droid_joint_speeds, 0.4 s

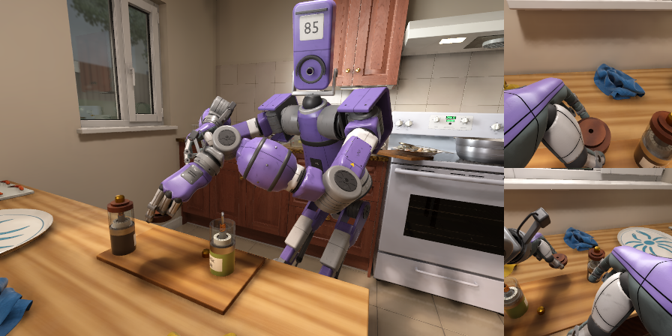R joints 88 44 -44 128 50 -87 85, 513 -77 224, 10 49 -87, 98 -19 0, 53, tips 15 0 124, 15 93 126, 7 43 74, -10 40 66. L joints 86 17 -47 87 18 -79 89, 686 30 145, 30 -46 -84, -84 -54 0, 34, tips 15 -13 124, 15 -78 125, 6 -45 63, -10 -42 56. Torso joints 372. Base. Camera 871 561 368, -64 -74 -21, -76 65 3

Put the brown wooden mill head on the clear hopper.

[0.00, 0.00, 0.00, 0.00, 0.00, 0.00, 0.00, 0.45, 0.000, 0.000, 0.000, 0.000, 0.000, 0.000, 0.000, 0.000, 0.000, 0.000, 0.000, 0.000, -0.23, 0.48, 0.25, 0.80, 0.22, -0.34, -0.01, 0.81, 0.000, 0.000, 0.000, 0.000, 0.000, 0.000, 0.000, 0.000, 0.000, -0.003, -0.004, -0.003, 0.000, 0.000, 0.000, 0.000]
